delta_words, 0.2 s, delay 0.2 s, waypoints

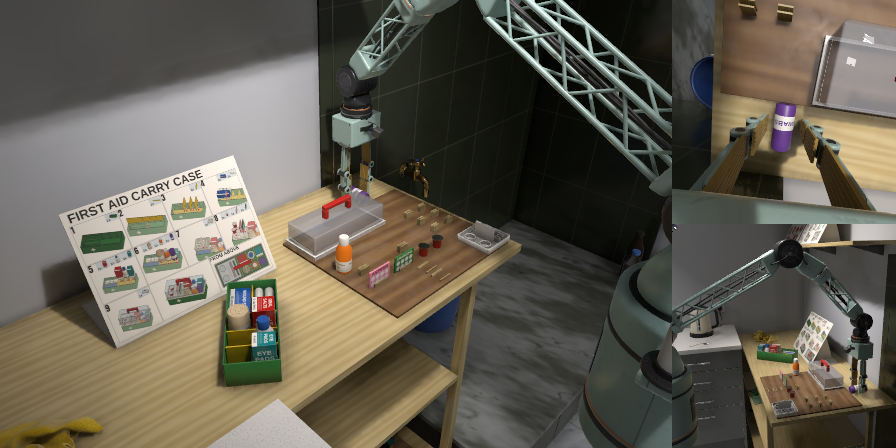R 56 808 1520, 0 100 0, -72 0 -70, 64. Camera 847, 0 52 85, 100 0 0

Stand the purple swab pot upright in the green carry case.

R down 2 tipaway 0 close 29
